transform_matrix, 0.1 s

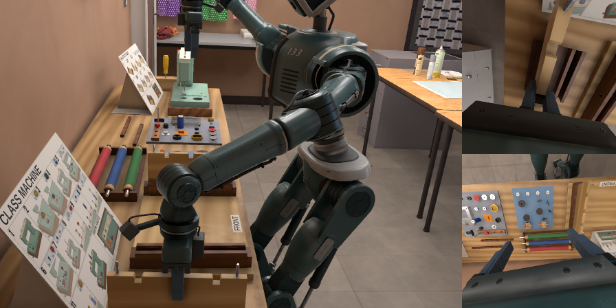R 360 -209 409, 0 0 -100, 0 100 0, 110. L 514 565 107, 0 1 -100, -22 -98 -1, 14. Base. Camera 625 1256 651, -25 -89 -37, -97 25 5
right matrix: -1.000 0.000 0.000 0.360 0.000 1.000 0.000 -0.209 0.000 0.000 -1.000 0.409; gripper: 0.110
left matrix: 0.976 -0.218 -0.005 0.514 -0.218 -0.976 0.008 0.565 -0.006 -0.007 -1.000 0.107; gripper: 0.014
base: 0.000 0.000 0.000

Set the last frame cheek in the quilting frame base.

left matrix: 0.976 -0.218 -0.005 0.514 -0.217 -0.976 0.011 0.566 -0.007 -0.009 -1.000 0.111; gripper: 0.000
